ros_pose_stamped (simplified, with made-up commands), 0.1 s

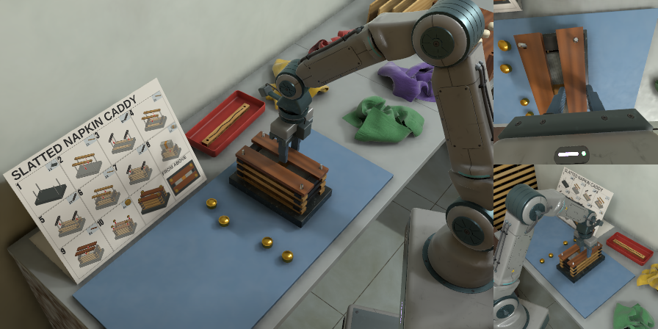R 481 -180 127, 1 0 -100, -43 -90 -1, 39. Base. Camera 350 760 1091, 17 -66 -73, -97 -24 0
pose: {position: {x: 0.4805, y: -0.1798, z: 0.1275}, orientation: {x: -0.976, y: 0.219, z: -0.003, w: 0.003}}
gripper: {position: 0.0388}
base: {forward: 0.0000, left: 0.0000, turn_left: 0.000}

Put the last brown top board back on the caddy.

pose: {position: {x: 0.4806, y: -0.1799, z: 0.1273}, orientation: {x: -0.976, y: 0.219, z: -0.003, w: 0.003}}
gripper: {position: 0.0498}
base: {forward: 0.0000, left: -0.0001, turn_left: 0.000}
